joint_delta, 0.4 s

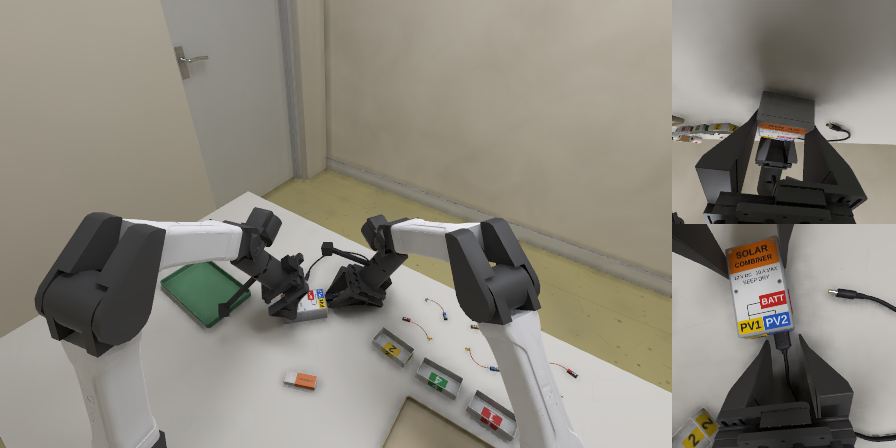R joints 27 47 76 47 56 107, 446 37 14, -12 56 -82, 98 22 0, 38. L joints 18 16 111 32 60 -53, 410 129 26, 14 -57 -81, 97 24 0, 60. Camera -74 4 657, 78 3 -63, 4 -100 0

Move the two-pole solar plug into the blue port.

R482468507545500479500 L499498503497499500490
